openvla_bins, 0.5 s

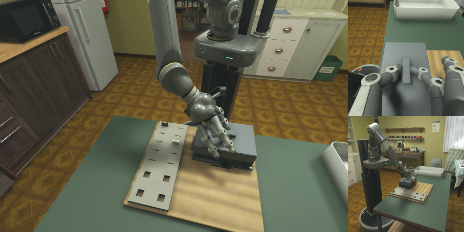R 184 52 625, 69 65 32, -27 65 -71, 17, tips 0 -21 175, 30 98 175, 0 20 177, -30 97 176. Base. Camera 580, -1 -74 -68

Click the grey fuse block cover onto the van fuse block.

128 123 123 128 128 128 4 128 128 128 128 128 128 128 128 128 128 128 128 128 128 128
